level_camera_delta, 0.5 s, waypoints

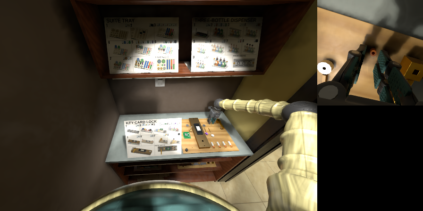R 523 814 701, 0 100 0, 100 0 5, 26. Base. Camera 847, 0 65 76, 100 0 0

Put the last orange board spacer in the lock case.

R500499500500500500480 B500500500
